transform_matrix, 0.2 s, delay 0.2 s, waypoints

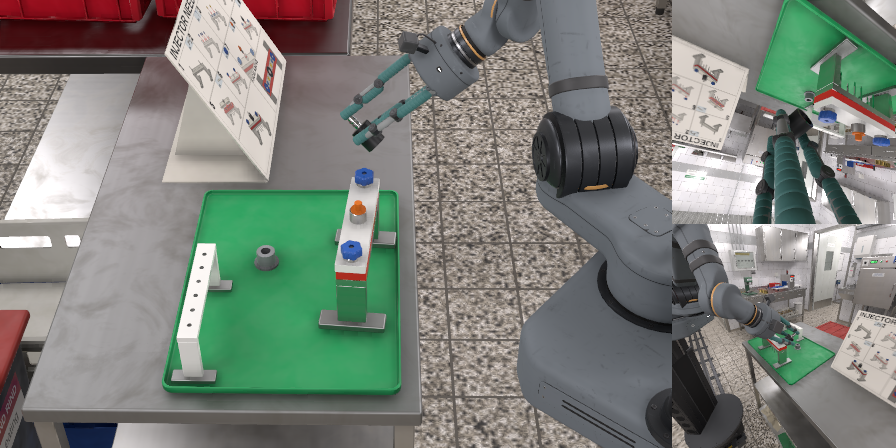R 624 -98 193, 55 54 -64, -72 -8 -69, 40. Camera -260 906 1090, 53 -56 -63, -74 -67 -3
matrix: 0.428 -0.715 0.552 0.624 -0.838 -0.084 0.540 -0.098 -0.339 -0.694 -0.635 0.193; gripper: 0.040

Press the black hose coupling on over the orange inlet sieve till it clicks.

matrix: 0.627 -0.457 0.632 0.584 -0.732 -0.067 0.678 -0.053 -0.267 -0.887 -0.376 0.213; gripper: 0.030
